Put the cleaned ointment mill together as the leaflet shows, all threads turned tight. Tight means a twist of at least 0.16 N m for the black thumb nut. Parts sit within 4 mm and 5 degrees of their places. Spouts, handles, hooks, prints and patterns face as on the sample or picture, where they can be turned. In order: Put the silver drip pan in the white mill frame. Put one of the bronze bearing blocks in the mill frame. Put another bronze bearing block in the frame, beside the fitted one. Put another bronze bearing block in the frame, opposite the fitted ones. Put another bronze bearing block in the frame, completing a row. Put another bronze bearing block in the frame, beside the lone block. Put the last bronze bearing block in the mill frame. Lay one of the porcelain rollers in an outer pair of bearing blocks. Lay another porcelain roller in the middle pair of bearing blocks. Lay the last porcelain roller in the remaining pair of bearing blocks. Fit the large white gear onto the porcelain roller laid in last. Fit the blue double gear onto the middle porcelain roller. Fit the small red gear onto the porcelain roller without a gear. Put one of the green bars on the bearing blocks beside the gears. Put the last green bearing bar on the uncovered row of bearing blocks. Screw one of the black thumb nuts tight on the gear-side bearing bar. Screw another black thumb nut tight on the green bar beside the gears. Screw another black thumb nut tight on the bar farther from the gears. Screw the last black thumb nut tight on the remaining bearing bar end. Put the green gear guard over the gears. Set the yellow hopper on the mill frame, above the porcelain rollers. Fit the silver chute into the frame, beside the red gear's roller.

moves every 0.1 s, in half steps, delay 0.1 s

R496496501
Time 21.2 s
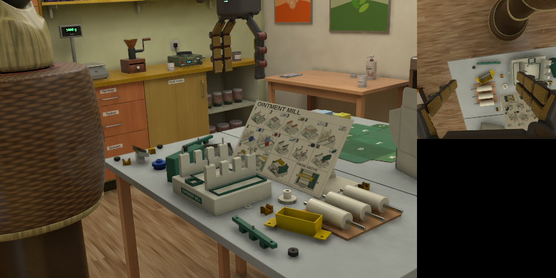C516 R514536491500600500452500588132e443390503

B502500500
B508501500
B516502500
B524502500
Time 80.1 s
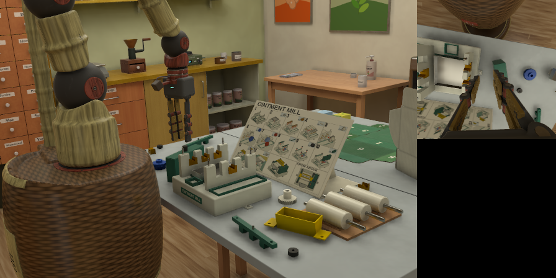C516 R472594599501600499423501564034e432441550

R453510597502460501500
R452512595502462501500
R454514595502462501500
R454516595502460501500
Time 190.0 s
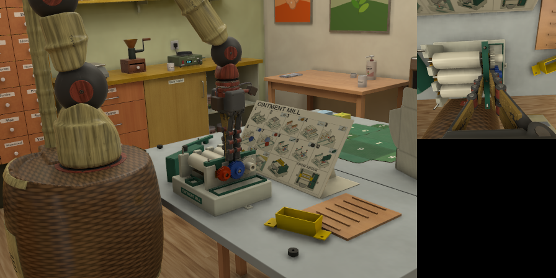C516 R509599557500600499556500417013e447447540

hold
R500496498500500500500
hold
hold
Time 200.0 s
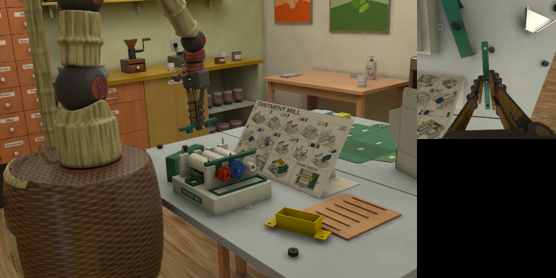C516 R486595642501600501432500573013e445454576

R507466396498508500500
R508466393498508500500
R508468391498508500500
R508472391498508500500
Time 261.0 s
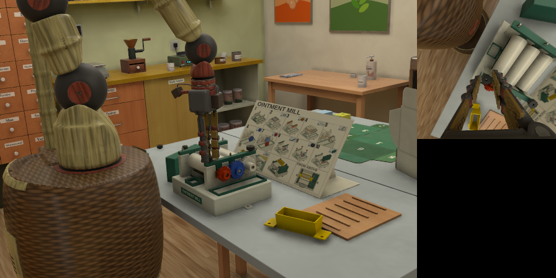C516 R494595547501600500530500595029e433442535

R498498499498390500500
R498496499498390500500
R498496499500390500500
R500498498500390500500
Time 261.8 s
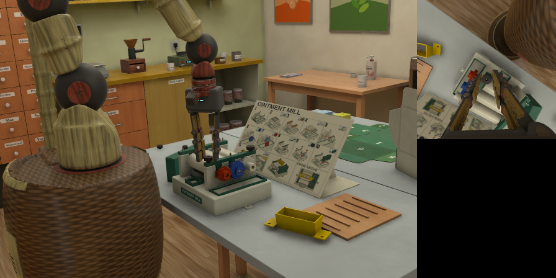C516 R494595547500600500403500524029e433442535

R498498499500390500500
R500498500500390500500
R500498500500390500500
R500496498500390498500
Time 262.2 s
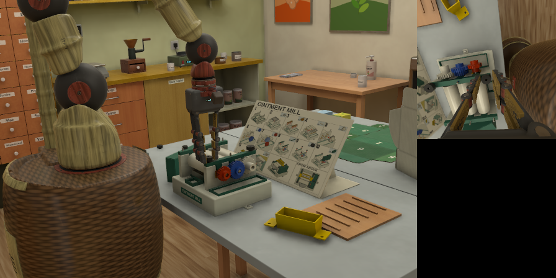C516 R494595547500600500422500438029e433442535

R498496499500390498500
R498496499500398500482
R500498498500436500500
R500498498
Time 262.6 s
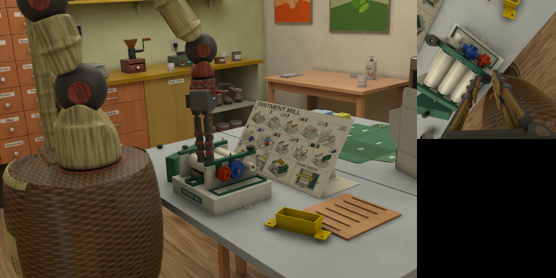C516 R494595547501600500486500401029e433442535

hold
R498498499500500500500
hold
hold
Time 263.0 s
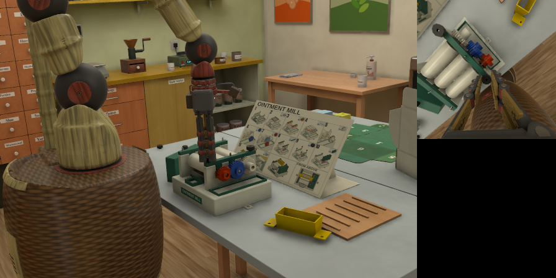C516 R494595547501600500490500401022e433442535

hold
hold
hold
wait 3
R498498499500544500500
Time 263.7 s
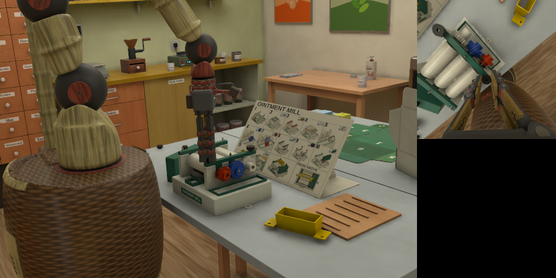C516 R494595547501600500490500401021e433442535

R498498499500590500500
R498498499502608500500
R498498499502610500500
R498498499502610500500
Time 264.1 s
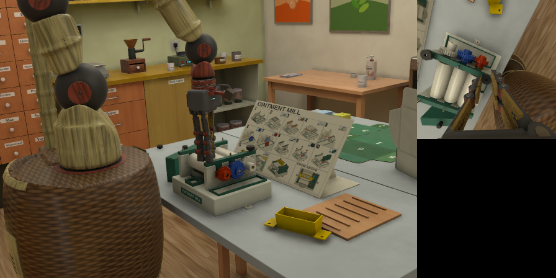C516 R494595547501600499441500419021e433442535

R498498499502610500500
R498498499502610500500
R498498499502610500500
R498498499502610500500
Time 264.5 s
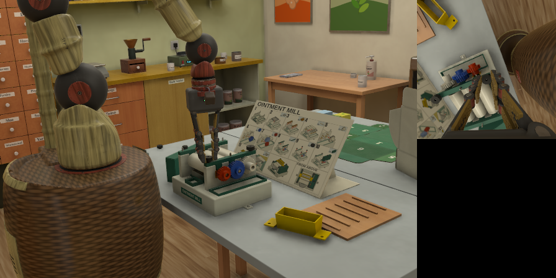C516 R494595547500600499400500498021e433442535

R498498499502610500500
R498498499502610500500
R498498499502608500500
R498498499500608500500
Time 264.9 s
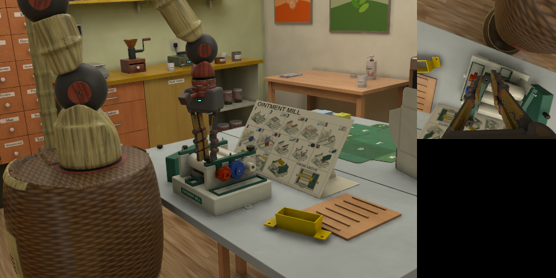C516 R494595547500600500430501571021e433442535

R498498499500610500500
R498498499502610500500
R498498499500610500500
R498498499500610500500
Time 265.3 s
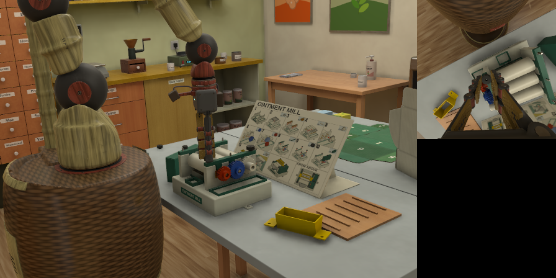C516 R494595547500600500503500600021e433442535

R498498499502610500500
R498498499500608500500
R498498499500608500500
R498498499500610500500
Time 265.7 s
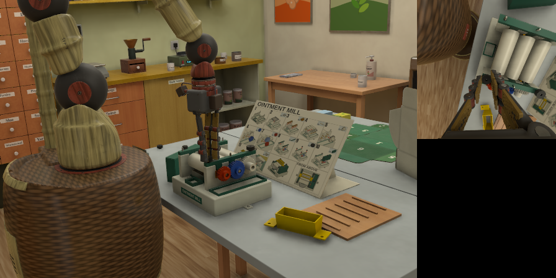C516 R494595547500600500575500566021e433442535

R498498499500610500500
R498498499500610500500
R498496499500610500500
R498496499500610500500
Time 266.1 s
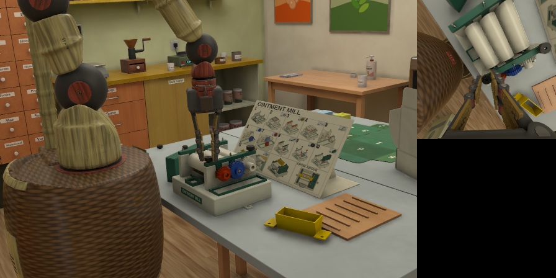C516 R494595547500600500600500501021e433442535

R497496497500608500500
R497496497500608500500
R498496499500602500510
R498496499500564498508
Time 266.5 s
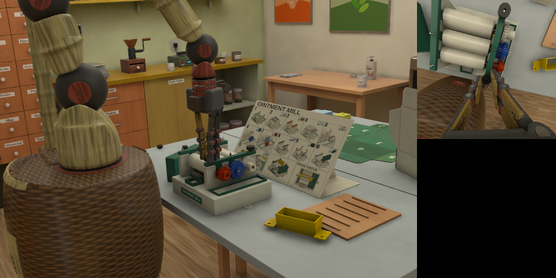C516 R494595547500600500562500422021e433442535

R498496499500524498500
hold
R500498498500490500500
R500498498500452500500
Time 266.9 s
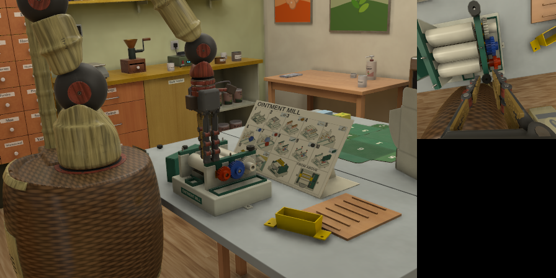C516 R493595547501600500546499411029e433442535

R500498498500414500500
R500496498500394500500
R500498498500388500500
R498498500500388500500
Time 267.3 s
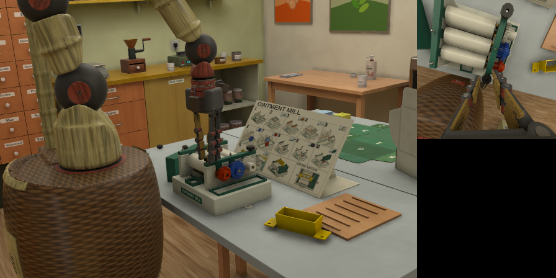C516 R494595547501600500590499456029e433442535

R498498500500388500500
R498496499500388500500
R500496498500388500500
R500498498500390500500
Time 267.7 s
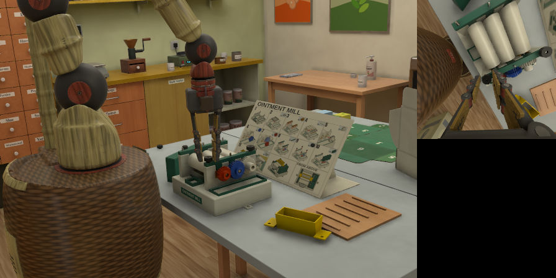C516 R493595547501600500593500537029e433442535

R500498498498390500500
R498498499498388500500
R498498499500388500500
R500498498500388500500
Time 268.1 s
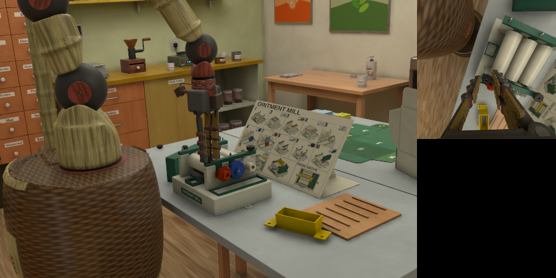C516 R494595547500600499545501589029e433442535

R500496498500388500500
R500496498500388500500
R498498499500390500500
R498498499500390500500
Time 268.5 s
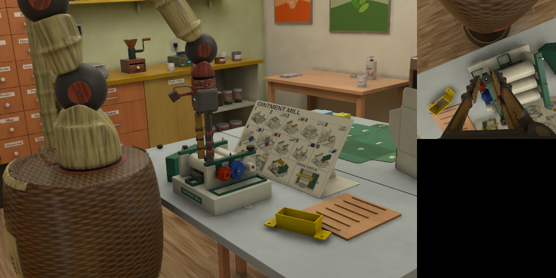C516 R494595547500600500464501593029e433442535

R500498498500388500500
R500498498500388500500
R500498498500388500500
R498498499500388500500
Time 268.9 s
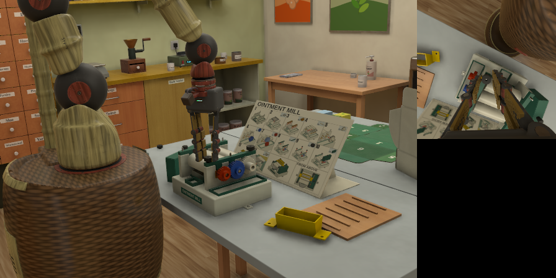C516 R494595547500600500404500527029e433442535

R498496499500388500500
R498496499500388498500
R500498500500396498482
R500498500500436500500
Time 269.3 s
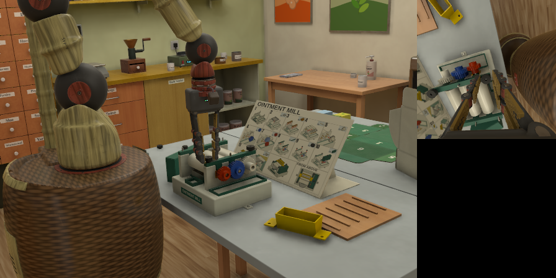C516 R493595547500600500410500456029e433442535

R500498498500478500500
hold
R498498499500500500500
hold
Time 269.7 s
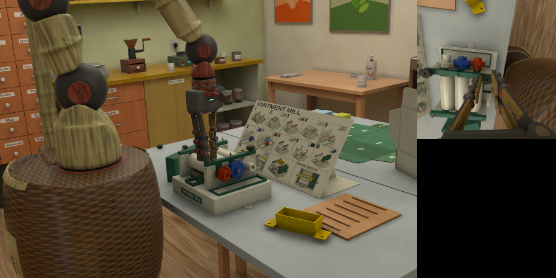C516 R494595547501600500426500432022e433442535

hold
hold
hold
R495496497500546500500
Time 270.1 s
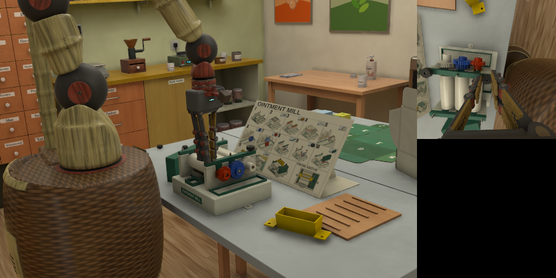C516 R494595547501600500426500432021e433442535

R495496497500592500500
R496496499500612502500
R496496499500614502500
R496496499500614500500
